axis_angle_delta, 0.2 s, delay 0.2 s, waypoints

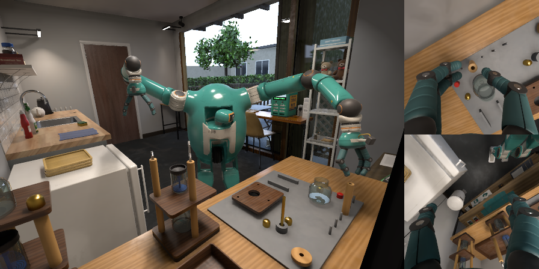R 249 -421 1157, 0 -1 -100, 0 100 -1, 126, tips 0 -75 146, 12 74 147, -12 74 147. L 613 439 955, 28 2 -96, 8 -100 0, 36, tips 0 27 145, 12 -26 147, -12 -26 147. Base. Camera 1247 -129 1315, -96 2 -28, 4 100 -5

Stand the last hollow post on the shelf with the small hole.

right position: 0.0 0.0 0.1
left position: -0.1 -0.4 -2.6; rotation: 0.36 -0.67 0.65 0.3; gripper: 3.6; thumb: 0.0 0.0 0.0; index: 0.0 0.0 0.0; middle: 0.0 0.0 0.0
base: 0.0 0.0 0.0
